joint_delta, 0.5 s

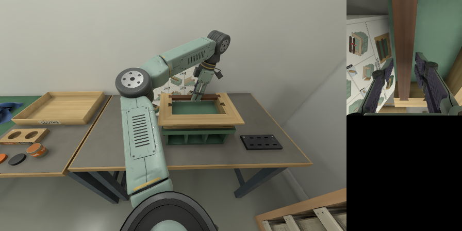R joints -19 110 83 78 79 111 33, 755 -167 998, 2 22 -98, -100 6 0, 42. Torso joints 618. Base. Camera 238 -7 1352, 72 -6 -69, -8 -100 0

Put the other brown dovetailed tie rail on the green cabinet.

R536539469448496472408500 B500500500
